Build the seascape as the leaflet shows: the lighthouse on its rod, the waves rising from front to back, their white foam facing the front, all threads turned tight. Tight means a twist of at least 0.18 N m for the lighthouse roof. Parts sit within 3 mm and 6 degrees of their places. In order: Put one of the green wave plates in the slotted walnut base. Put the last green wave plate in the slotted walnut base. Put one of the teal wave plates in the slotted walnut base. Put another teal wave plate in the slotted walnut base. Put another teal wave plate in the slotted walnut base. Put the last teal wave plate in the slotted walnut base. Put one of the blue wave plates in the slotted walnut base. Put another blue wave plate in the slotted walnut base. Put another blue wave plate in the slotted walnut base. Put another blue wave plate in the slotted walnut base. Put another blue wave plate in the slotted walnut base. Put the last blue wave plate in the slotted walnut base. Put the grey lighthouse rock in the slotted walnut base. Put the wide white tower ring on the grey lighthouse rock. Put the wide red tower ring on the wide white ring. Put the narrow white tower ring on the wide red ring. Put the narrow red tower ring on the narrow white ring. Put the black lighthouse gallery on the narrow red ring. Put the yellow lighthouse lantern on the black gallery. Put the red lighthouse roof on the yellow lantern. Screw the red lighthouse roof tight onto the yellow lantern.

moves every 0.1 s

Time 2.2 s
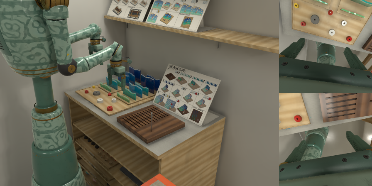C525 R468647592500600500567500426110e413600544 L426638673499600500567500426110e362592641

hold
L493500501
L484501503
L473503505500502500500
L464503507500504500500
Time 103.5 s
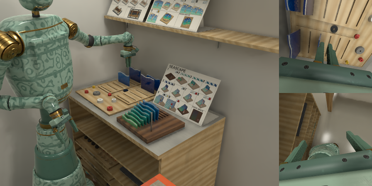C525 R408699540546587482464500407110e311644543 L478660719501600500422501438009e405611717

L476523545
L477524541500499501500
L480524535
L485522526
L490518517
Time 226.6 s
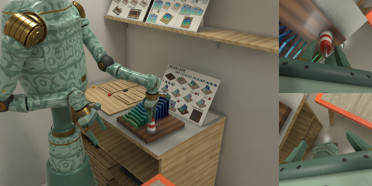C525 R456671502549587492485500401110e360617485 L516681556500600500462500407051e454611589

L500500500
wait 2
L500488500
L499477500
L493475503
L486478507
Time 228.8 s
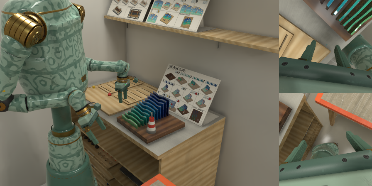C525 R456671502549587493485500401110e360617485 L473681617500600500459500409051e403619634

L482514550
L481512550
L480511550
L480509547501501500500e485485518
L482507542e487487514
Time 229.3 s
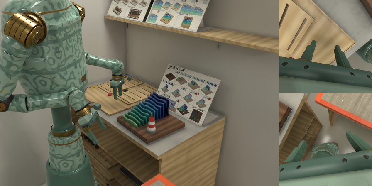C525 R456671502549587492485500401110e360617485 L462688643500600500458500409051e394611647

L484505533e490489511
L488503525e492492508
L493502514
hold
hold
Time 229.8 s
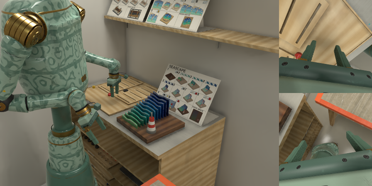C525 R456671502549587492485500401110e360617485 L457689654500600500457500410051e390607651

hold
hold
B500500499
B497503491
B491507477
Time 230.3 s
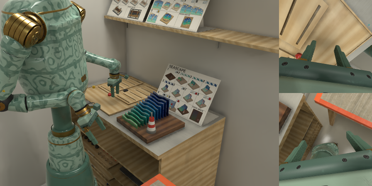C525 R454671502549587492483500401110e359617486 L459689654500600501456501410051e391607651

B484513461
B479517447
B475521437
B473523431
B472523430
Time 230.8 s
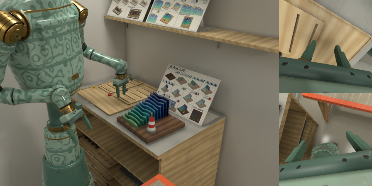C525 R433671504546587481463500407110e338617506 L470689651500600500437500422051e403607662

B474522432
B477520440
B481516451
B486511465
B492506481
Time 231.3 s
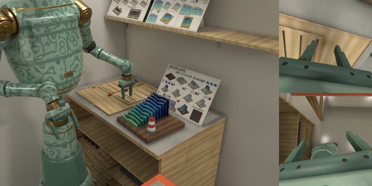C525 R416671509542587473446500416110e322617530 L479689647500600500424500435051e417607670

hold
hold
hold
hold
hold
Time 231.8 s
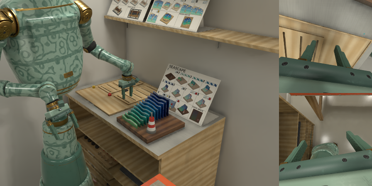C525 R416671508542587473446500416110e321617531 L480689646500600500424500435051e417607670

L499499511
L498498522
L497497533
L496496541
L494494548
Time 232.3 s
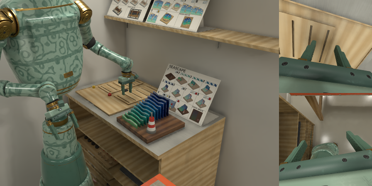C525 R416671508542587473446500416110e321617531 L478688662500600500424500435051e415602676

L494493552500501500500e492482516
L494495553e493485513
L494497553e497487510
L494503553500501500500e501491507
L494509552e506497503
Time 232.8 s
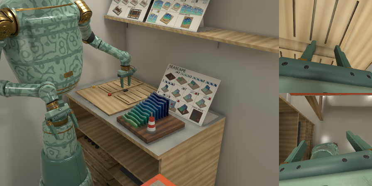C525 R416671508542587473446500416110e321617531 L474687690500600499423500436051e413594682

L495514546e510503498
L497517539
L498520527501501500500
L499520515
L499513506
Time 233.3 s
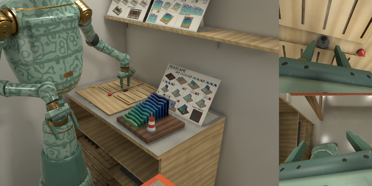C525 R416671508542587473446500416110e321617531 L473697706500600499422500437051e421598679

hold
hold
hold
hold
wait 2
L501500499
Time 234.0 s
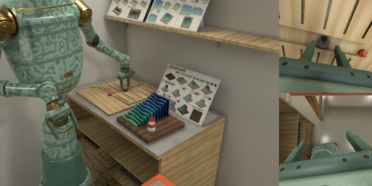C525 R416671508542587473446500416110e321617531 L473697706500600500422500437051e422599679

hold
hold
hold
L501505502
L503511504
L503514503
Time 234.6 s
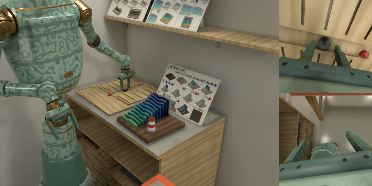C525 R416671508542587473446500416110e321617531 L474699706500600500422500437051e425600677

L501513501
L500510500
L499507500
hold
L500501500
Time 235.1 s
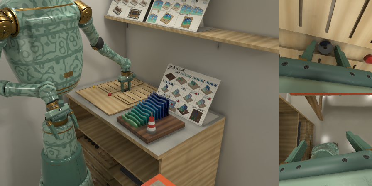C525 R416671508542587473446500416110e321617531 L474704707500600500422500437051e429603674

hold
hold
L500499500500500500460
L500499500500500500460
L500500500500500500460
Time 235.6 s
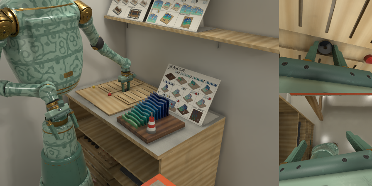C525 R416671508542587473446500416110e321617531 L474704707500600500422500437038e429603674

L500500500500500500490
L500500500500500500490
L500500500500500500490
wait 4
L500495500
L500490499
L502485492
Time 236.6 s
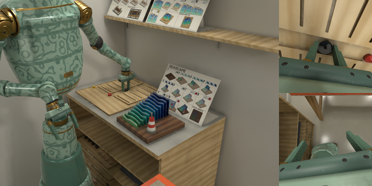C525 R416671508542587473446500416110e321617531 L474702707500600500422500437038e428602675

L503483483
L506482472500504500500
L509481462500508500500
L510480454500511501500
L511480450499514501500
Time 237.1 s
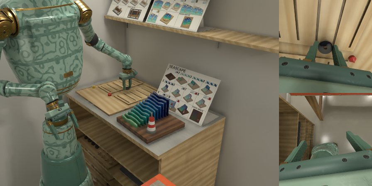C525 R416671508542587473446500416110e321617531 L478693691500600501417501445038e419597680

L512481448499516500500
L513482447499516500500e504501500
L513483447499517500500e509503498
L513483448499517500500e514503497
L513483447500518500500e518503495
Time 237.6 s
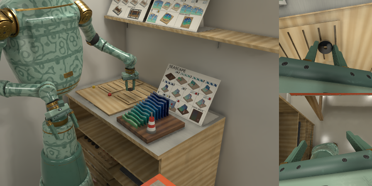C525 R416671508542587473446500416110e321617531 L485683663500600500404500472038e422597680

L512483447500519500500e522504493
L512484446499519500500e524506491
L512486446499519501500e526508487
L511489446500519501500e527512482
L511492446500519500500
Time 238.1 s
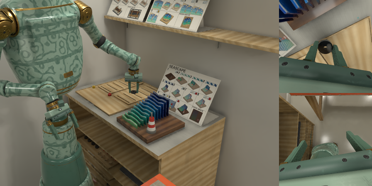C525 R416671508542587473446500416110e321617531 L491676634499600501400499507038e435601674

L513492446499519500500
L516491447499519500500
L517490447499519500500
L517488447500519500500e525513461
L517487447500518499500
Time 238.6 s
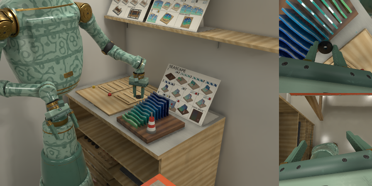C525 R416671508542587473446500416110e321617531 L500671606499600500409499541038e450608657

L517488447500518499500
L518488447500517500500
L518488447499517500500
L517489447499516499500
L517490448499515499500
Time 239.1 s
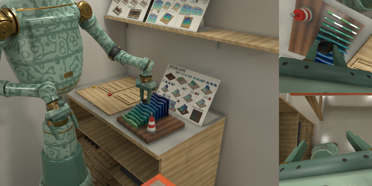C525 R416671508542587473446500416110e321617531 L509666578499600500426499568038e463610633

L516491451500513500500
L514493455500511500500
L511499464500507499500
L508503475499503499500
L504503488
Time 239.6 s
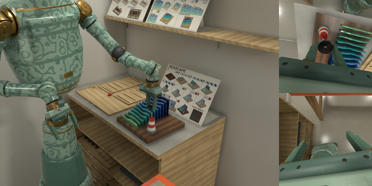C525 R416671508542587473446500416110e321617531 L516664556499600501439499579038e471604611

L502501497
L500500500500500500500
hold
L499501500
L499503500
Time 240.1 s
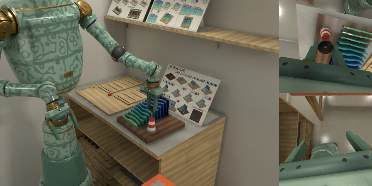C525 R416671508542587473446500416110e321617531 L517664555500600500439500579038e471604610

L498504500
L499505501
L499505501
L499505500
L499505499
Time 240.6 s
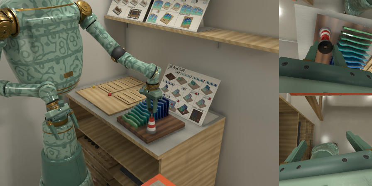C525 R416671508542587473446500416110e321617531 L516667555500600500439500579038e470605610

L500505500
L500505500
L500505500
L500505500
L500505500
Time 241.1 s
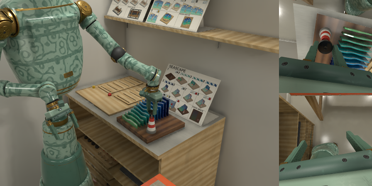C525 R416671508542587473446500416110e321617531 L516670555499600500439499579038e470605609

L499505500
L499505500
L500505500
L500505500
L500505500
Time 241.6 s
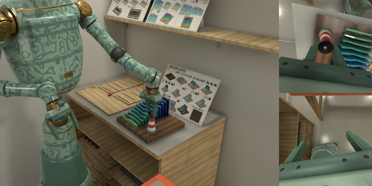C525 R416671508542587473446500416110e321617531 L516673555500600500439499579038e470605608

L500505500
L500505500
L500505500
L500505500
L500505501
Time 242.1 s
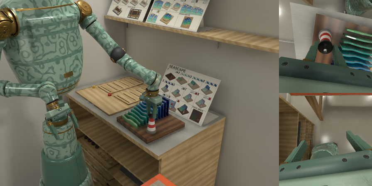C525 R416671508542587473446500416110e321617531 L516676555499600500439499579038e469605607

L500504500
hold
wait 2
L499500501
L499500501500500500513
L500500500
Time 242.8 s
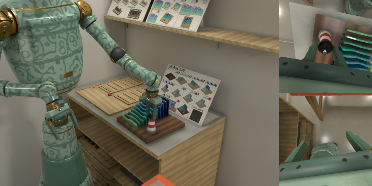C525 R416671508542587473446500416110e321617531 L516677556500600500439500579051e469605607

hold
hold
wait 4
L499499501
hold
hold
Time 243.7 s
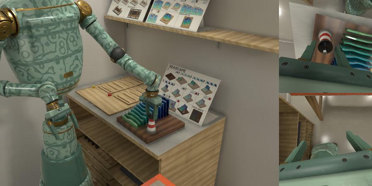C525 R416671508542587473446500416110e321617531 L516677556500600500439500579051e469605607

hold
L500493500
L499484501
L498472503500501499500
L496464506500502499500
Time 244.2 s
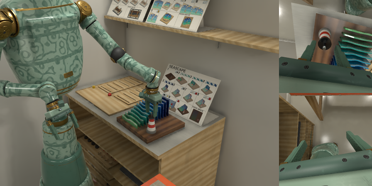C525 R416671508542587473446500416110e321617531 L516671556500600500439500579051e469605610

L492463513501504498500
L486469521502506497500e493508527
L480478530503508496500
L476488538503509495500
L472498544504510495500
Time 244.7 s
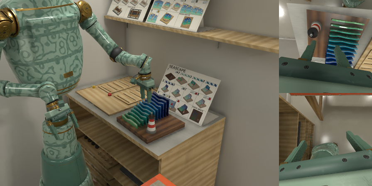C525 R416671508542587473446500416110e321617531 L509657566506600502447501585051e465609627

L470505546504511495500
L470511547504511495500
L471514548505512495500
L473515548505512495500e478489550
L474515548505513496500e479484548
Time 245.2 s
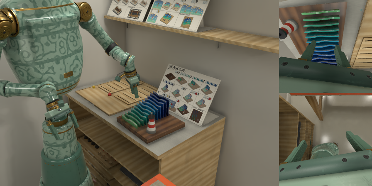C525 R416671508542587473446500416110e321617531 L493661593519598508468499595051e454607655

L475513549505513497500
L476511550505513498500
L476510551504513500500
L475509551504513501500
L474507550504513501500
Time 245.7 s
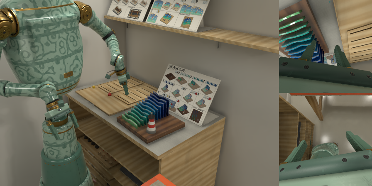C525 R416671508542587473446500416110e321617531 L479667620524597510492492599051e449588679

L472507549504513502500
L471508548503513502500
L471509547503513502500
L471510547504513501500
L470510547504513501500
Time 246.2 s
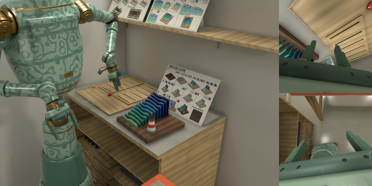C525 R416671508542587473446500416110e321617531 L465671643524597510515487598051e453565688

L469510547504514501500
L469510547504514502500
L469510546503513502500
L469510545502513503500e499496501
L468511545502513505500e499500500
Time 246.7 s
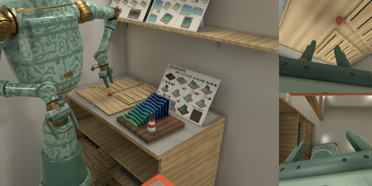C525 R416671508542587473446500416110e321617531 L447677670523597509541482589051e454559689

L469511545501513506500
L468511544500512507500
L466512545500512507500
L467512544500512507500
L468513544499511507500
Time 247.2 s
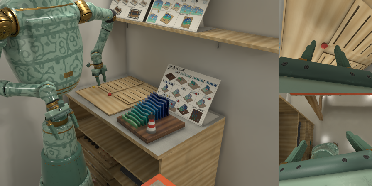C525 R416671508542587473446500416110e321617531 L430684694513599505562488578051e449562691

L468513544498511507500
L467513543498511507500e477518504
L469514540499510506500
L473515536499508505500
L479514529499506503500
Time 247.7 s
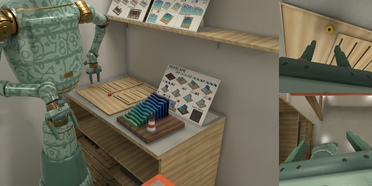C525 R416671508542587473446500416110e321618531 L414690714502600501575498566051e436572692

L486513520
L493508510500501501500
hold
hold
hold
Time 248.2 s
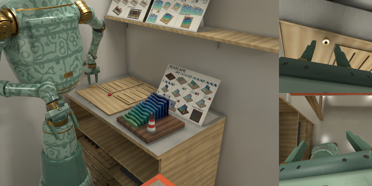C525 R416671508542587473446500416110e321618531 L409695721500600500577500563051e431578691

L500500500
hold
L500505500500500500482
L500515501
L500520502
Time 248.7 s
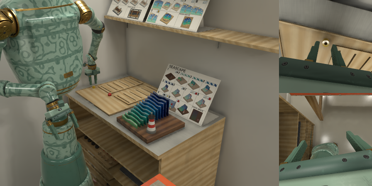C525 R416671508542587473446500416110e321618531 L409697722500600500577500563033e429581690

L501517501
L501512500
L500509499
L500505499
L500502500
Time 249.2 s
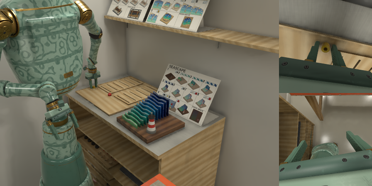C525 R416671508542587473446500416110e321618531 L409704721500600500577500563033e426588686

hold
hold
hold
L500499500500500500466
hold
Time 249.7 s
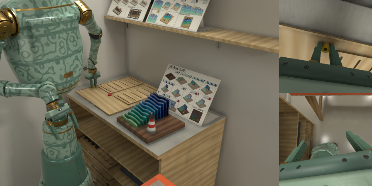C525 R416671508542587473446500416110e321618531 L409704722500600500577500563021e426588686

hold
L500500500
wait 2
L500495500
L500490499
L504486494
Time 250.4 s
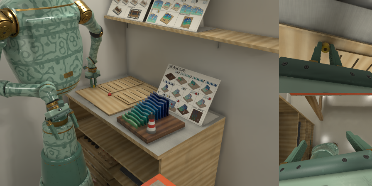C525 R416671508542587473446500416110e321618531 L409702722500600500577500563021e427586688

L509485485500500499500
L515484476500497500500
L519485468500494500500
L524485461499492500500
L526485456499491500500
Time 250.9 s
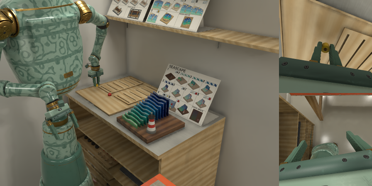C525 R416671508542587473446500416110e321618531 L418694708500600501572499569021e438572692

L527485454499490500500
L527486454500489500500
L528487455500488500500
L527487455499488500500
L526487455499487500500
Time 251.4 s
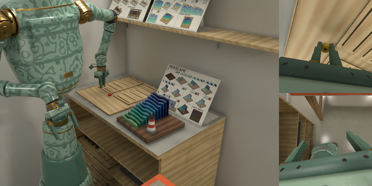C525 R416671508542587473446500416110e321618532 L434686682500600500555500583021e452563689

L527488455500487500500
L527488455500487500500
L528488455500486500500
L528489455500486501500
L527490455500486501500
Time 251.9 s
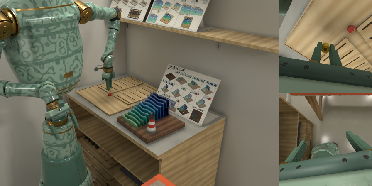C525 R416671508542587473446500416110e321618532 L449680658500600500533500594021e458559686

L528491455500486500500
L528491456499485500500
L528491455499485500500
L529491455500486500500
L529491455500486500500
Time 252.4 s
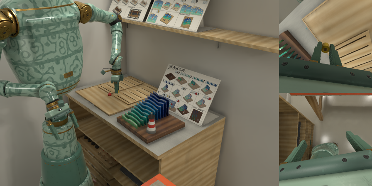C525 R416671508542587473446500416110e321618532 L464676634500600500508500600021e459567684

L528491455500485500500
L528491455500485500500
L529491455500486500500
L529491455500487500500
L529490455500487499500
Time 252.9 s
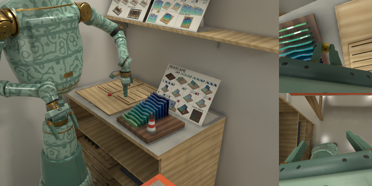C525 R416671508542587473446500416110e321618532 L480671611500600500481500598021e462583674

L529490455500487499500
L529491455500487500500
L529491455500487500500
L529491455500487499500
L528492455499488499500
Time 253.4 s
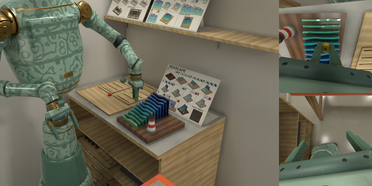C525 R416671508542587473446500416110e321618532 L494667589500600500460499592021e469596654

L528492455499489499500
L528492455500489499500
L529493455500490499500
L527494458500491500500
L525496462500492500500
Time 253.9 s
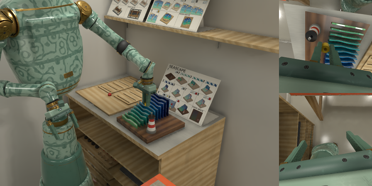C525 R416671508542587473446500416110e321618532 L509663566499600500443499582021e476599628

L520500470500495499500
L514503479500497499500
L507503489
hold
hold
